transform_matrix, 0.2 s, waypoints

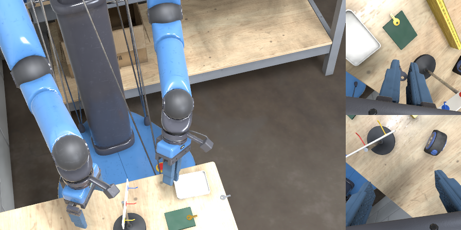R 594 -161 222, 0 0 -100, 78 -62 0, 94. L 540 61 124, 32 -26 -91, 52 -75 39, 15. Camera 1313 -137 1433, -59 17 -79, 34 94 -6
right matrix: 0.620 0.785 0.002 0.594 0.785 -0.620 0.001 -0.161 0.002 0.001 -1.000 0.222; gripper: 0.094
left matrix: 0.790 0.525 0.316 0.540 0.604 -0.754 -0.258 0.061 0.102 0.395 -0.913 0.124; gripper: 0.015

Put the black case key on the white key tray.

right matrix: 0.620 0.785 0.003 0.594 0.785 -0.620 0.000 -0.161 0.002 0.002 -1.000 0.222
left matrix: 0.820 0.431 0.376 0.535 0.522 -0.833 -0.185 0.076 0.234 0.348 -0.908 0.113; gripper: 0.012
